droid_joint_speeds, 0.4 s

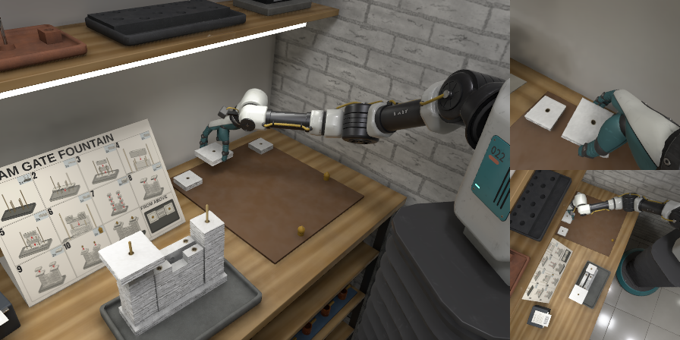R joints 13 53 64 39 -49 43, 450 -684 881, 19 14 -97, 59 -81 0, 83, tips 15 -1 125, 23 97 125, 6 97 125, -10 42 56, -22 42 51. Torso joints 390. Base. Camera 549 431 1575, -17 -81 -56, -98 17 6

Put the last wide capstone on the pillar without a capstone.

[-0.22, 0.14, 0.53, 0.25, -0.18, -0.09, 0.29, 0.000, 0.000, 0.000, 0.000, 0.000, 0.000, 0.000, 0.000, 0.000, 0.000, 0.000, 0.000, 0.000, 0.000, 0.000, 0.000, 0.000, 0.000, 0.000]
